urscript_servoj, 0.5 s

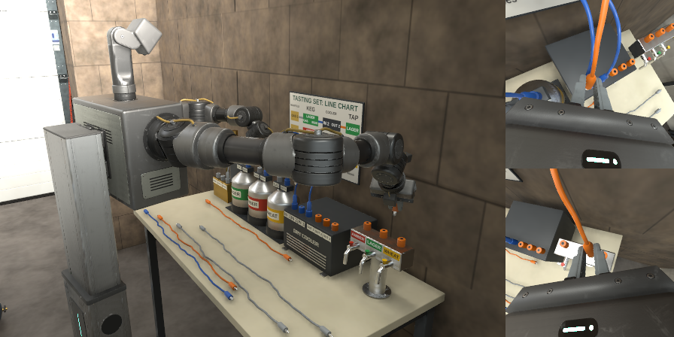R joints 112 82 -117 90 -44 9 84, 564 -588 316, 62 20 -75, 31 -95 0, 15. L joints 85 -2 -86 78 -52 -22 111, 604 -166 294, 40 -54 -74, -76 -64 6, 15. Torso joints 850. Base. Camera -467 -1131 785, 63 71 -30, 74 -67 -2
servoj([1.9566, 1.4313, -2.0494, 1.5682, -0.7614, 0.1628, 1.4632]) # right
rq_move(220) # right
servoj([1.4754, -0.0276, -1.5088, 1.3671, -0.9111, -0.3849, 1.9376]) # left
rq_move(219) # left
set_torso([0.850])
set_base([0.000, 0.000, 0.0000])

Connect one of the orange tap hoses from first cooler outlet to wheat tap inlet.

servoj([1.8533, 1.4669, -2.0559, 1.4995, -0.5333, 0.2044, 1.5030]) # right
rq_move(255) # right
servoj([1.3902, -0.2704, -1.5728, 1.1475, -0.6866, -0.5215, 1.8968]) # left
rq_move(254) # left
set_base([0.000, 0.000, 0.0003])
